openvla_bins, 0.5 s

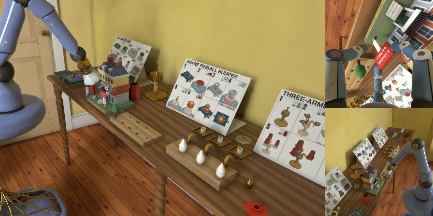R -323 -75 1446, 28 70 65, 71 -61 35, 54, tips 0 -33 145, 32 17 146, -32 17 146. Base. Camera 701, 4 -90 -44

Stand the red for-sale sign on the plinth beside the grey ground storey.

130 131 132 128 128 128 70 128 128 128 128 128 128 128 128 128 128 128 128
